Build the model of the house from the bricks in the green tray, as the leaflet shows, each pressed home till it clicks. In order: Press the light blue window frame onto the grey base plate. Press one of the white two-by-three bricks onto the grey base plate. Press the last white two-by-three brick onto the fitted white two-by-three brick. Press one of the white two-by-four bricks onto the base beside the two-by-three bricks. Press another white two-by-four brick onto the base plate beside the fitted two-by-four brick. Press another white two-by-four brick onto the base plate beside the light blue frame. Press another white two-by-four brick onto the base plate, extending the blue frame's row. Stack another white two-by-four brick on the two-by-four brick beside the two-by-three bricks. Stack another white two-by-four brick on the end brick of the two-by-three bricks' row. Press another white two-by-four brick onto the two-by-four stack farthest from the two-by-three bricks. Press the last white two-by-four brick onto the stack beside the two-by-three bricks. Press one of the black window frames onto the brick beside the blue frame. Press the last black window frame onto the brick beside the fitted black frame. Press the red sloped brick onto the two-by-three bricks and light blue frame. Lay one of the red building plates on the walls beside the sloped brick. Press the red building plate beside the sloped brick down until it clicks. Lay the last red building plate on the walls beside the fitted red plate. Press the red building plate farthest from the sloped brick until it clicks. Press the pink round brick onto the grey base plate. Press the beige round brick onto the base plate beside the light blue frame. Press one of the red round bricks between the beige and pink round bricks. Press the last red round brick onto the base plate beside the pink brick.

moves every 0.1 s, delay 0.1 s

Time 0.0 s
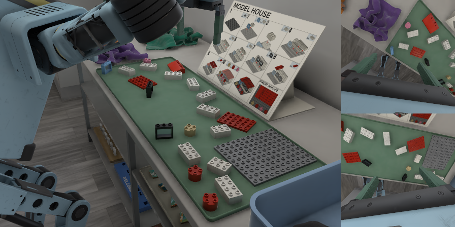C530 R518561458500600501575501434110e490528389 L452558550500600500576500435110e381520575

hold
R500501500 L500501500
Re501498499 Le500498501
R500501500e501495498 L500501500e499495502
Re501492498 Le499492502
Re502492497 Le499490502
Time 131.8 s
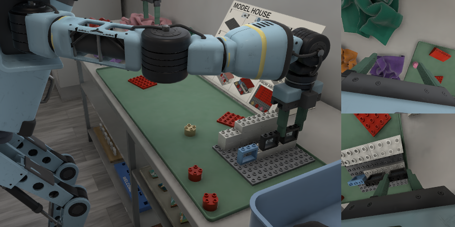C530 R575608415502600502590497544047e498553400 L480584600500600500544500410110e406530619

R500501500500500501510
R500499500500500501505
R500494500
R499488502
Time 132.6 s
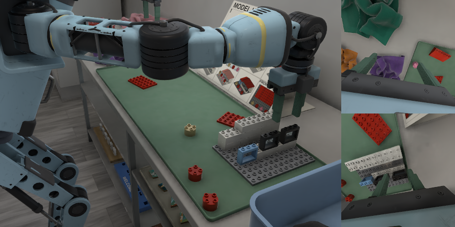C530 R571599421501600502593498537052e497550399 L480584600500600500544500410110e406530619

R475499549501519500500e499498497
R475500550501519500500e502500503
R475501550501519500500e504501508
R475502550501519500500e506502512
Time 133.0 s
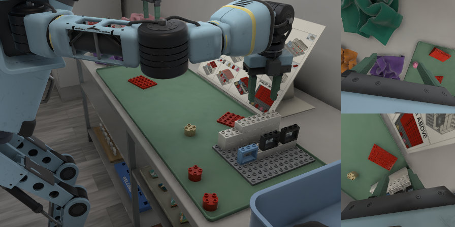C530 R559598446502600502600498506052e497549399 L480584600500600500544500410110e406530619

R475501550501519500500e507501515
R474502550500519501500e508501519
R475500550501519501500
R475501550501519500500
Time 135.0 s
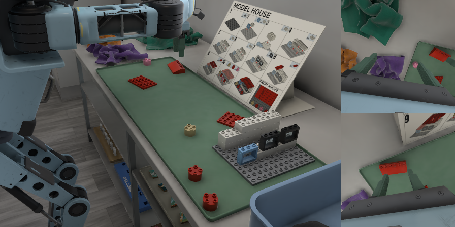C530 R507604550501600501527501404052e496552473 L480584600500600500544500410110e406530619

R496516508
R499511502
R500505500500500500500
hold
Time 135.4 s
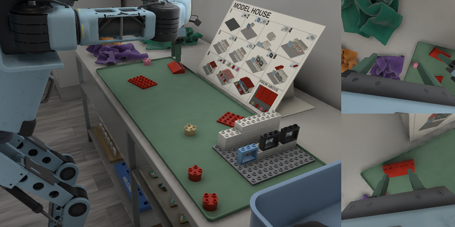C530 R507610552501600502524502403052e495555475 L480584600500600500544500410110e406530619

hold
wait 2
R501502500500500500540
R501504499500500500540
R501507499500500500540
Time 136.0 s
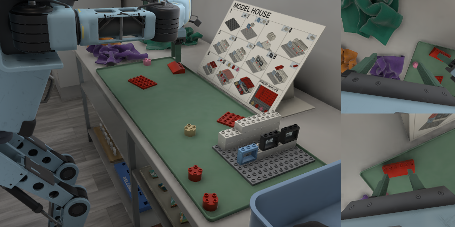C530 R507610552501600502524501403064e494556475 L480584600500600500544500410110e406530619

R501510499500500500539
R500512499
R500513499
R500512500
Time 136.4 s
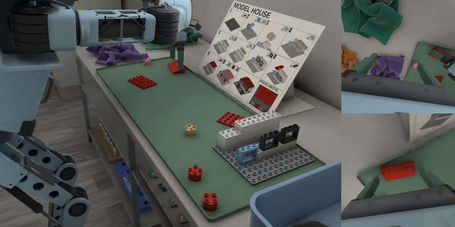C530 R507615551501600502524501403110e494558474 L480584600500600500544500410110e406530619

R500511500
R500508500
R500505500
R500502500
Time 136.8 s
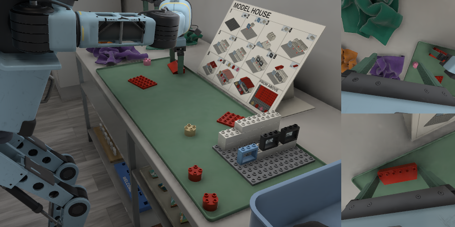C530 R507619551501600502524501403110e494560475 L480584600500600500544500410110e406530619

R500501500
hold
hold
R500500500500501500460
R500500500500501500460
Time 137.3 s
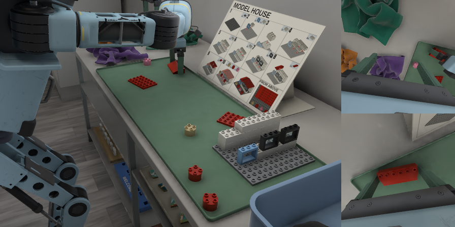C530 R507619551501600502524501403110e494561475 L480584600500600500544500410110e406530619

R500500500500500500460
R500500500500500500460
R500500500500500500490
R500500500500500500490
R500500500500500500490
hold
R500496500
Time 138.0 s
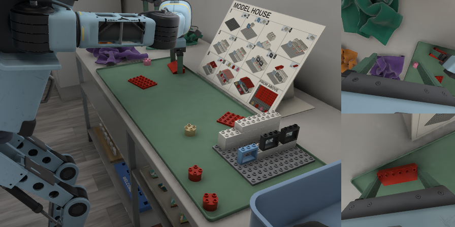C530 R507619551501600502523501403095e494561475 L480584600500600500544500410110e406530619

R500491500
R501480498e503488497
R502468495e506480494
R504462485500499501500
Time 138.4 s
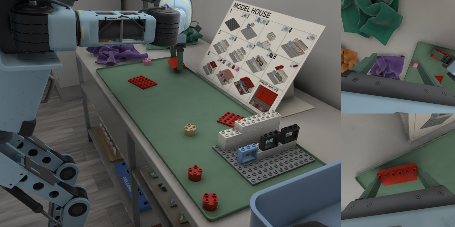C530 R507613551501600502523501403095e495558474 L480584600500600500544500410110e406530619

R507464471
R510472459500498500500
R512485451
R513494447499498501500e514497448
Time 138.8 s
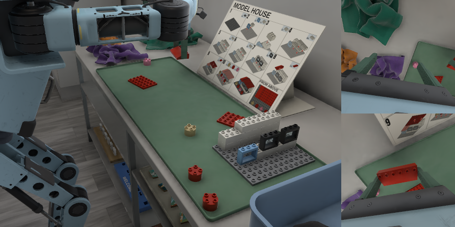C530 R511599534501600502526502403095e502551457 L480584600500600500544500410110e406530619

R513498446499497501500e510498447
R513499446500497500500e506499446
R513499446500498500500
R513500446499498501500
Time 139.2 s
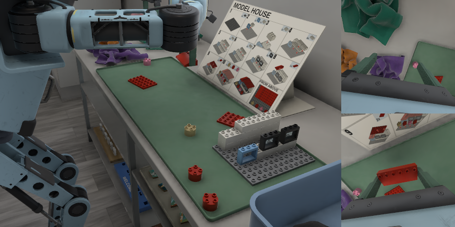C530 R517598510501600502529502404095e505550433 L480584600500600500544500410110e406530619

R513500447499497501500
R513499446
R513499446500498500500
R512499446499497500500e487497453
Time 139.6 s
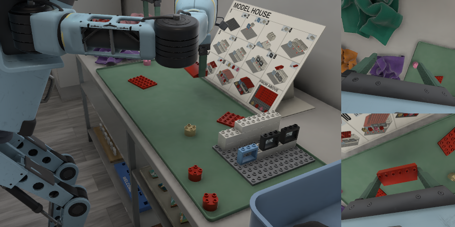C530 R522597487501600502533502406095e502551412 L480584600500600500544500410110e406530619

R512499446499497500500e485496456
R513498447499498500500e483497459
R513499447500498500500e481499462
R513499446500498500500e479499463
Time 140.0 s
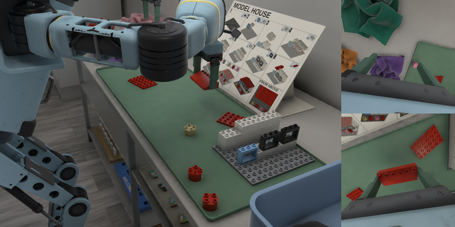C530 R527597466501600502536501407095e497550397 L480584600500600500544500410110e406530619

R513500446499498501500e479499467
R513499447499498500500e479499471
R513499446500497500500e477499471
R513499445500497500500e478500475
